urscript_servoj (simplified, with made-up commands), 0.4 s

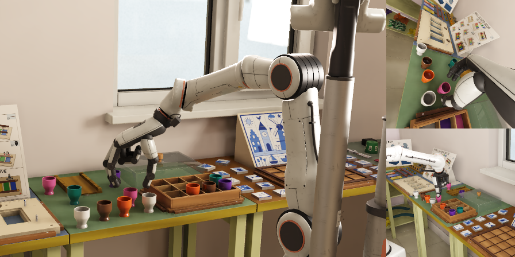R joints 9 6 104 23 58 -85, 622 34 856, 2 1 -100, 76 65 2, 63, tips 21 25 177, 34 109 178, 9 108 178, -14 57 94, -30 56 84. Torso joints 281. Base. Camera -564 1143 1382, 64 -74 -22, -75 -66 4
servoj([0.1549, 0.1051, 1.8174, 0.4002, 1.0076, -1.4879])
rq_move(138)
set_thumb([0.021, 0.025, 0.177])
set_index([0.034, 0.109, 0.178])
set_middle([0.009, 0.108, 0.178])
set_ring([-0.014, 0.057, 0.094])
set_little([-0.030, 0.056, 0.084])
set_torso([0.281])
set_base([0.000, 0.000, 0.0000])

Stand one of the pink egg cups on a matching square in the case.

servoj([0.1562, 0.1160, 1.8415, 0.4328, 0.9777, -1.5101])
rq_move(158)
set_thumb([0.021, 0.030, 0.177])
set_index([0.034, 0.103, 0.178])
set_middle([0.009, 0.103, 0.178])
set_little([-0.031, 0.056, 0.084])
set_base([0.000, 0.000, -0.0001])
